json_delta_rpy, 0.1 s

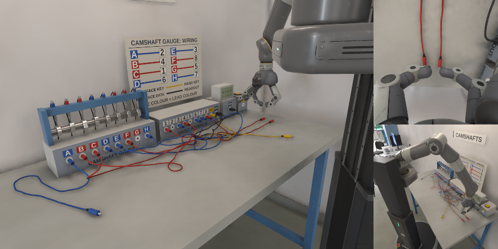R 141 -577 932, -1 1 -100, 82 -58 -1, 14, tips 0 -20 158, 30 125 157, 0 18 160, -30 125 157. Base. Camera 226 648 1255, 23 -92 -33, -97 -23 -4

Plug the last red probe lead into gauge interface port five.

{"arm": {"position": {"x": 0.7, "y": -6.9, "z": -4.0}}}
